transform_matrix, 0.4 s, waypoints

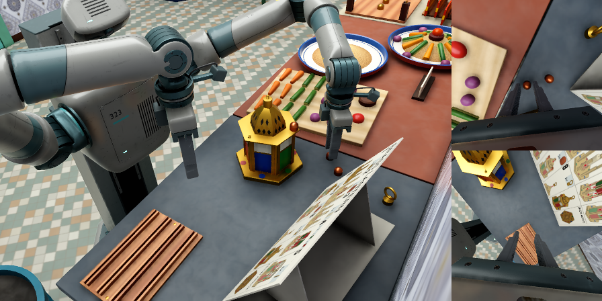R 467 -96 240, 0 0 -100, 82 -58 0, 42. L 579 335 23, 0 0 -100, 67 -75 0, 34. Base. Camera 939 -449 794, -53 52 -67, 75 66 -8
right matrix: 0.577 0.816 0.000 0.467 0.816 -0.577 0.000 -0.096 0.000 0.000 -1.000 0.240; gripper: 0.042
left matrix: 0.746 0.665 -0.004 0.579 0.665 -0.746 -0.003 0.335 -0.005 -0.001 -1.000 0.023; gripper: 0.034
base: 0.000 0.000 0.000

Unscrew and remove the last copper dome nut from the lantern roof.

right matrix: 0.578 0.816 0.001 0.467 0.816 -0.578 0.002 -0.096 0.002 -0.001 -1.000 0.240
left matrix: 0.911 0.413 -0.003 0.551 0.413 -0.911 -0.006 0.298 -0.005 0.004 -1.000 0.154
